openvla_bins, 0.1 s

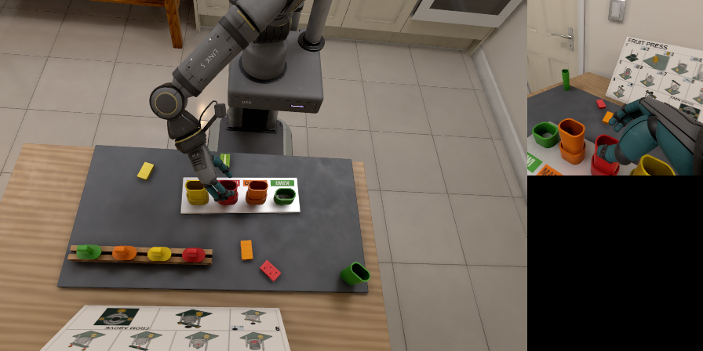R -79 18 720, 47 37 80, 3 90 -44, 32, tips 13 17 105, 20 63 105, 5 62 105. Base. Camera 782, 10 -44 -90

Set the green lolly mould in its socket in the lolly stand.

142 134 121 127 135 135 128 128 128 128 128 128 128 128 128 128 128 128 128
